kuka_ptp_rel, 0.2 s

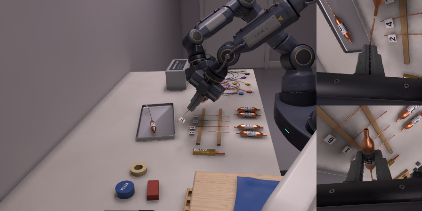R joints -4 42 25 83 -3 61 -24, 482 32 103, -14 51 -85, -73 52 44, 18. L joints -42 26 -35 108 -11 20 78, 538 127 102, 55 -11 -83, -72 45 -53, 1. Torso joints 311. Camera 576 1041 517, 8 -91 -40, -99 -5 -9

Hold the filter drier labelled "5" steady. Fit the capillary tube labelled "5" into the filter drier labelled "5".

R: PTP_REL {A1 -0.08, A2 0.15, A3 -0.02, A4 -0.25, A5 -0.03, A6 0.09, A7 0.03}
R: GRIP(0.0)
L: PTP_REL {A1 0.01, A2 0.05, A3 0.01, A4 0.03, A5 0.01, A6 -0.07, A7 0.01}
L: GRIP(0.0)
